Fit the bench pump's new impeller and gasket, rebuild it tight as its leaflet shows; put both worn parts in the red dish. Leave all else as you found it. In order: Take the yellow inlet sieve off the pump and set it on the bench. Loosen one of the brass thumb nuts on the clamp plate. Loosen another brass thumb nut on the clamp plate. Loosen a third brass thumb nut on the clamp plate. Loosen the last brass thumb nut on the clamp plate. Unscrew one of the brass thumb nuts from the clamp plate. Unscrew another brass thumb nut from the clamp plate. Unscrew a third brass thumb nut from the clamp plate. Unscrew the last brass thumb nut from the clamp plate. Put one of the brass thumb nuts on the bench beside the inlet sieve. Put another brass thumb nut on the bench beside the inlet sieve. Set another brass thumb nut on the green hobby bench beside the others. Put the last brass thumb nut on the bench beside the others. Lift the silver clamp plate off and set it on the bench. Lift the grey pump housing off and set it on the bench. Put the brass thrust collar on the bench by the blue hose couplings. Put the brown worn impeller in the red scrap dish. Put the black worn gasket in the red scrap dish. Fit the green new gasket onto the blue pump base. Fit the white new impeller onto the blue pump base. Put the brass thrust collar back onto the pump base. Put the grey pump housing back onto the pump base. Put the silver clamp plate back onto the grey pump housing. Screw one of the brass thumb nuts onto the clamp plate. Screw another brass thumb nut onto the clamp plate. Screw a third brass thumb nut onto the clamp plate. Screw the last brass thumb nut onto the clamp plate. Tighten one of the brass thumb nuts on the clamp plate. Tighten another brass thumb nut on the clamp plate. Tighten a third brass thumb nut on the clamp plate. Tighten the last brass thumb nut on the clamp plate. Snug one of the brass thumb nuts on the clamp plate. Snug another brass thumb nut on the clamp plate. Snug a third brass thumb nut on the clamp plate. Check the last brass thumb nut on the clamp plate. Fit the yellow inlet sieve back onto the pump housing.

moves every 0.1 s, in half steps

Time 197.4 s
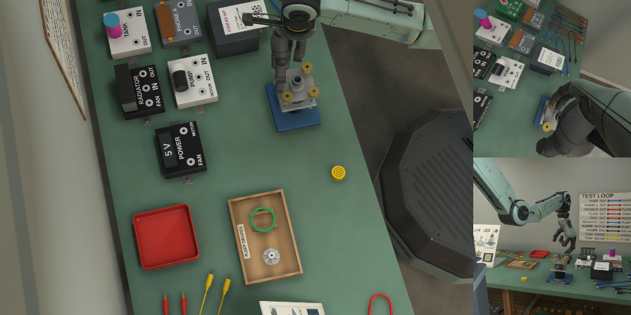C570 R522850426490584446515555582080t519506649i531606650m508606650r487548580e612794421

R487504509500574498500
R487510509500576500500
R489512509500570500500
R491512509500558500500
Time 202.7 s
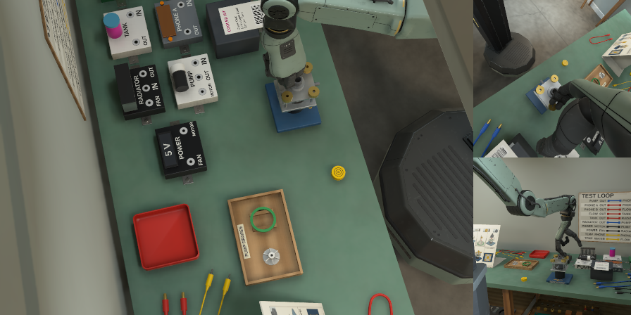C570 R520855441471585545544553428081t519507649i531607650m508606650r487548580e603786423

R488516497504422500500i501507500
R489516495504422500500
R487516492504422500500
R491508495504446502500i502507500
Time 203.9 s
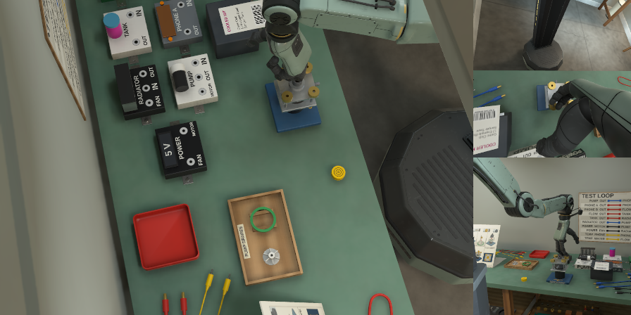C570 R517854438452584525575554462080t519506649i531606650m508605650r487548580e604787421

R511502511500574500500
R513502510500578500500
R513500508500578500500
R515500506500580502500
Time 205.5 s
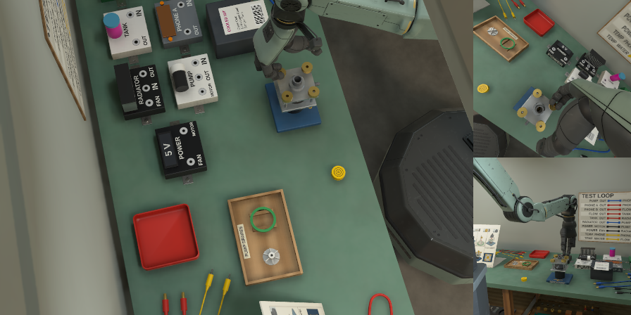C570 R532854435554584509417555486080t519506649i531606650m508605650r487548580e609791424

R500500484502576500500
R498500486500576500500
R496500485500574500500
R493500487500574500500
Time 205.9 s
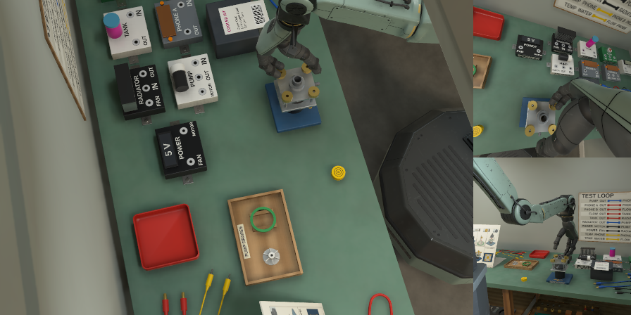C570 R531854430550584478423555534080t519506649i531606650m508605650r487548580e612793423

R491500487500576500500
R489500489500576500500
R489500491500574500500
R487500492502574500500
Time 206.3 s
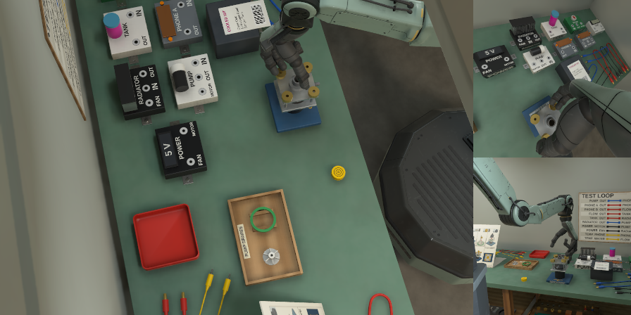C570 R528854427529584454455555571080t519506649i531606650m508605650r487548580e613795422

R485500494502572500500
R484500496500572500500
R486500500500574500500
R486500500500574500500
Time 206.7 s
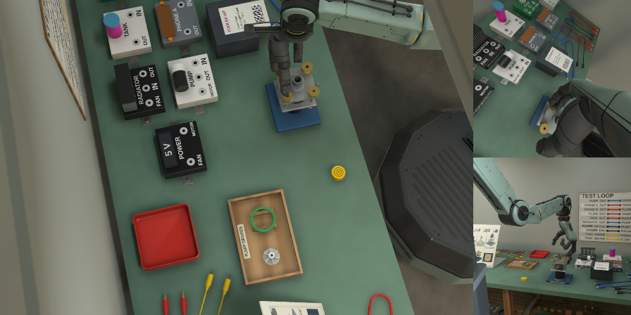C570 R523854426500584446501554584080t519506649i531606650m508605650r487548580e613794421

R486500502500572500500
R487500507500572500500
R487500507500574500500
R489500509500574500500
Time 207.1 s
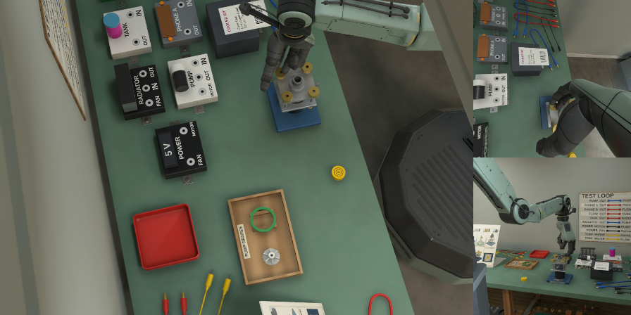C570 R519854427470584454546555570080t519506649i531606650m508605650r487548580e611793420

R491500511500574500500
R491500511500576500500
R492498513500576500500
R496500514500576498500
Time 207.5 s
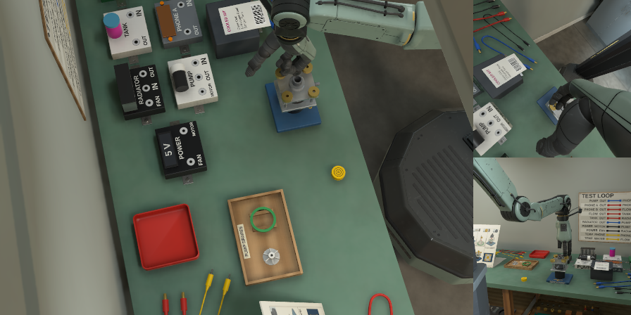C570 R516854431450584479577555533080t519506649i531606650m508605650r487548580e609791420

R496502514500572498500
R497508510500546500500
R500514504500512500500
R503514494500472500500
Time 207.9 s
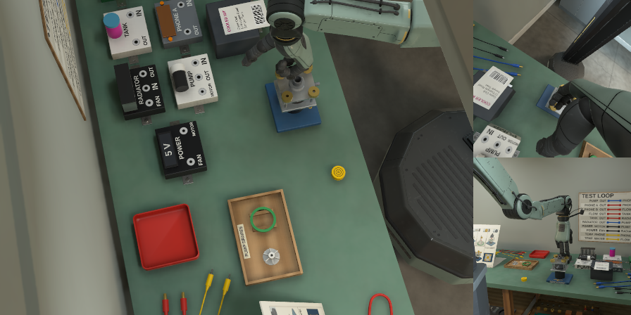C570 R516855433447584492583554513079t519506649i531603649m508605650r487548580e606789421

R501512488500438500500i500502501
R502510484500424500500i500503501m500501500
R504510484498422502500i500505501
R506510485498420502500
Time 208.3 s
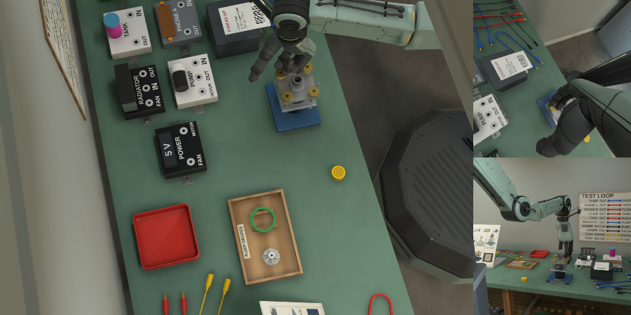C570 R517855430460585465564553556078t519507649i530602650m508605649r487548580e609791420

R508512485498422502500i501506500
R512512485498422502500i502507499
R514512487498422502500
R513512489498422500500i502508499
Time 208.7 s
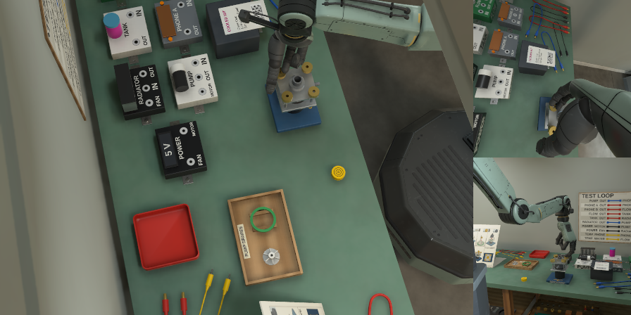C570 R521855427486585449522553582079t519507649i530603650m508605649r487548580e611793420

R515512494498422500500i502508500
R515510496496422500500i502508500
R517510496496424500500i502509500
R516512498496424500500i502509500
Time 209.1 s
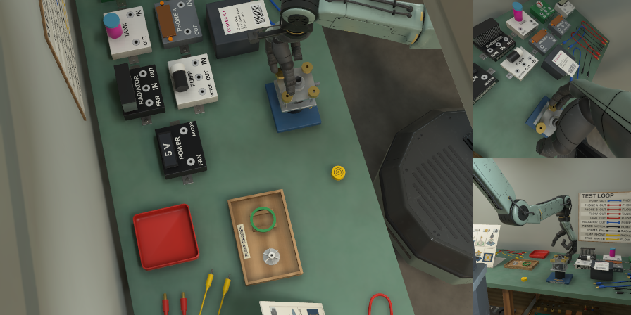C570 R525855426517585449474553581079t519507649i530604650m508606649r487548580e613794421

R516512502496424500500i502509500
R516512502496424500500
R516512504498422498500i502510500
R513512506498422498500
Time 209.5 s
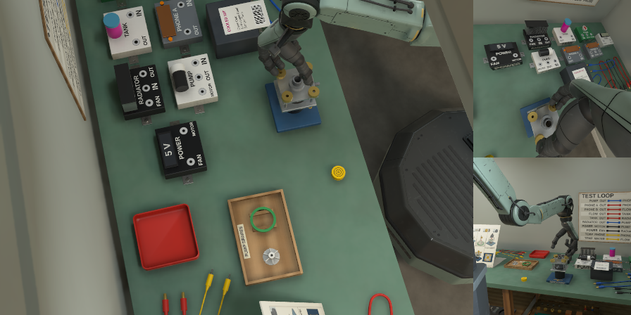C570 R529855429541585467434553554080t519507649i530605650m508606649r487548580e613794422

R513514508496422496500
R513514510496422496500i503510499
R511514511498422496500
R511514513498422496500
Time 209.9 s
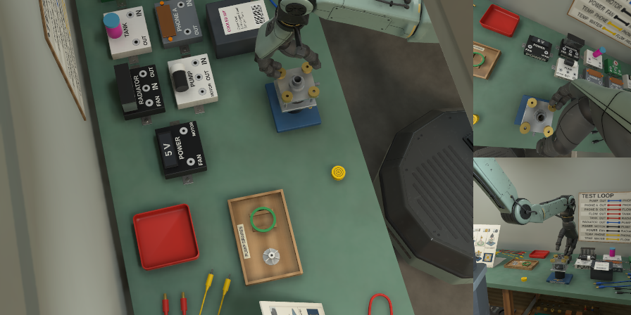C570 R531855433553585496416553509080t519507649i531605650m508606649r487548580e612793423

R509514513498420496500
R507514513499420494500
R504514515499422494500i502510499
R502514514501420494500
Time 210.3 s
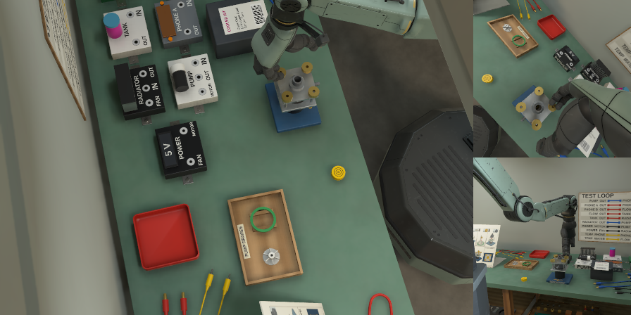C570 R530855437546585526425553460080t519507649i531606650m508606649r487548580e609791424

R498514514501420494500i502510499
R498514514501420494500
R497514512502418496500
R493514511502418496500
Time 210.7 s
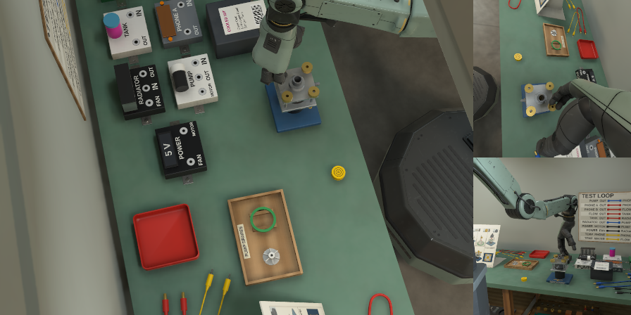C570 R527854440522585548462553424080t519507649i531606650m508606649r487548580e606789424

R493514511503420494500
R491514509504420496500
R489516505504418496500
R489516505504418496500i501508500
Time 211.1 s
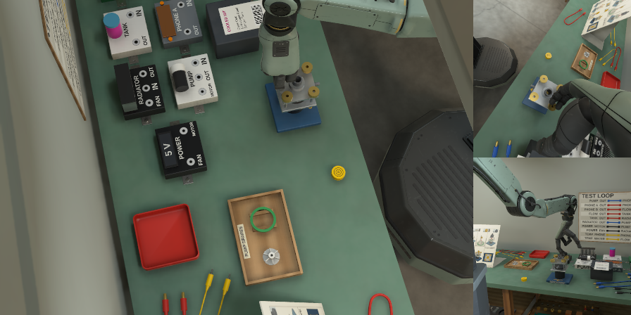C570 R523854441491585553512553416081t519507649i531607650m508606649r487548580e604786424

R488516503504418498500i501507500
R488516501504420498500
R486516498504420498500
R486516496504418500500
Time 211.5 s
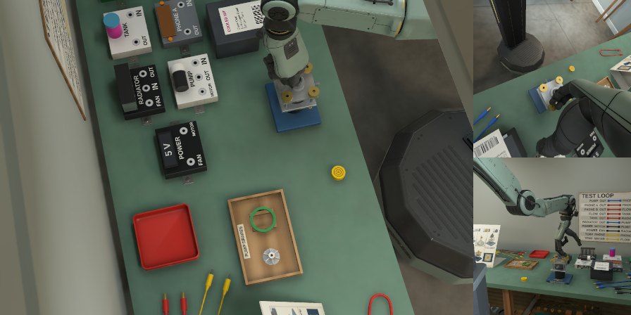C570 R519854440463585538558553438081t519507649i531607650m508606649r487548580e603786423

R489516495504418500500
R489512495504430502500i502506500
R492502497504460502500
R496496502i502505500
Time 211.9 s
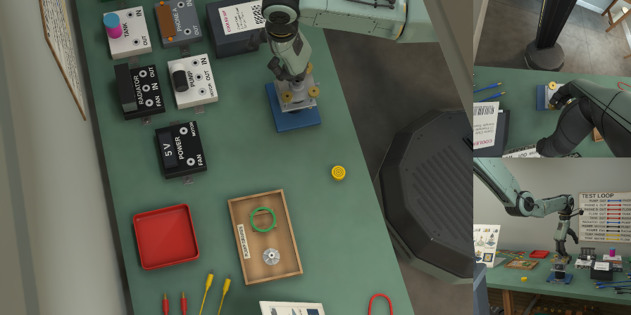C570 R517854437451585521577553466082t519507649i531609650m508606649r487548580e604787422

R500496502
Ri500500499
Ri499495500
Ri499494500
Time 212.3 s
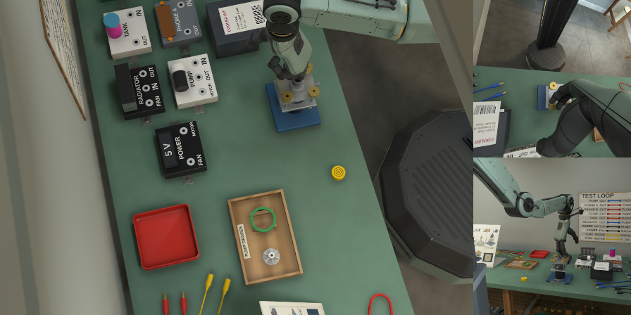C570 R517853438450584521577554467082t519506649i532609650m508606649r487548580e605787421

hold
Ri499498500
hold
hold
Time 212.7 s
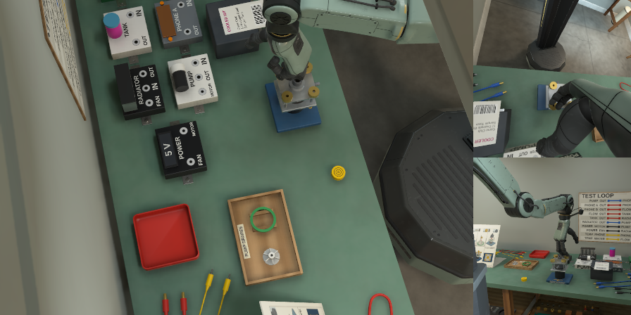C570 R517853438450584521577554467080t519506649i531606650m508606649r487548580e605787421

R505500505502534500500
R509502511502566500500
R509504513500576500500
R511502509500578500500
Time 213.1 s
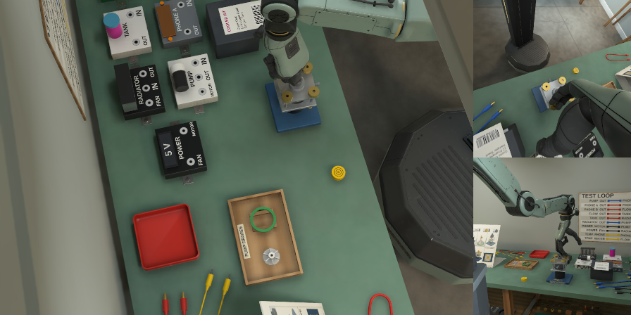C570 R519854441466584543554555436080t519506649i531606650m508606649r487548580e604786422

R513500508500580502500
R515498506500580502500
R518500502500578500500
R516500500500578500500
